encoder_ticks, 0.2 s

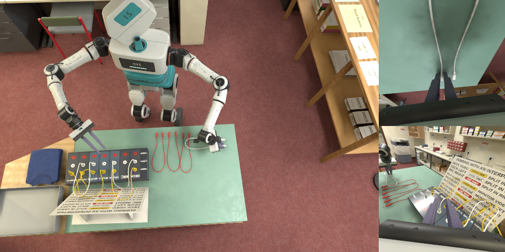R joints 91 46 -83 85 -68 40 -25, 655 -96 199, 50 71 -48, 82 -58 0, 26. L joints 107 58 -125 77 -102 90 -55, 468 568 16, -15 48 -87, -96 -30 0, 13. Torso joints 356. Base. Camera 962 401 1507, -37 -3 -93, -15 99 2
3083,2572,1100,3011,1280,2498,1758,26,3271,2712,631,2927,892,3074,1423,13,356,0,0,2048

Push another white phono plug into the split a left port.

3083,2572,1100,3011,1280,2498,1758,26,3271,2712,631,2928,892,3074,1423,0,356,0,0,2048
